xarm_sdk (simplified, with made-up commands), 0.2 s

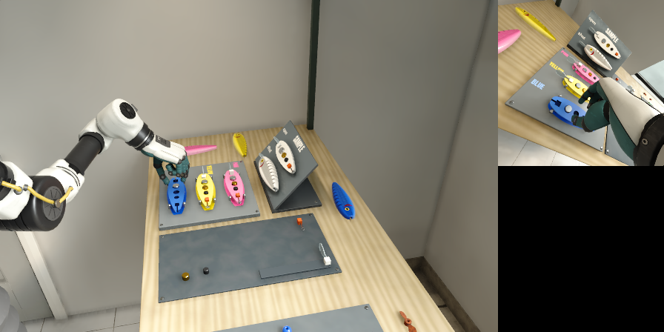R 530 -347 56, 0 0 -100, 25 -97 0, 15, tips 15 26 125, 15 68 125, 6 42 72, -10 41 65, -22 40 58. Base. Camera -338 -632 646, 84 8 -53, 8 -100 -4
arm.set_servo_cartesian([529.6, -346.8, 55.7, -179.9, 0.0, 14.7])
arm.set_gripper_position(132)
arm.move_thumb(15.3, 25.6, 124.7)
arm.move_index(15.1, 68.5, 125.3)
arm.move_middle(6.5, 42.4, 72.5)
arm.move_ring(-9.8, 40.9, 64.8)
arm.move_little(-21.9, 39.5, 58.2)
base.move(0.0, 0.0, 0.0)

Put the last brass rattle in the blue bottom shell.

arm.set_servo_cartesian([484.5, -359.8, 58.9, -179.9, 0.0, 14.7])
arm.set_gripper_position(134)
arm.move_thumb(15.2, 25.7, 124.7)
arm.move_index(14.9, 68.1, 125.0)
arm.move_middle(6.5, 43.4, 74.5)
arm.move_ring(-9.8, 39.9, 65.8)
arm.move_little(-20.9, 39.6, 59.0)
base.move(0.1, 0.1, 0.0)
